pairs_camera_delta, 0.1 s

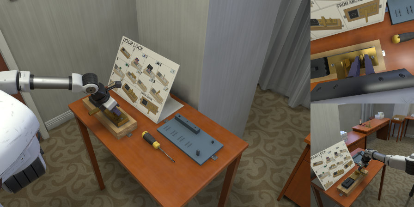R -176 37 1150, 34 51 79, 66 47 -59, 15. Base. Camera 865, -4 -76 -65

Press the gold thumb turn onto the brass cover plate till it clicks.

position x=+0 y=+0 z=+0 rotation rx=+0.0 ry=+0.0 rz=-0.1 grip=-15 | base forward=+0 left=+0 turn_left=+0.0
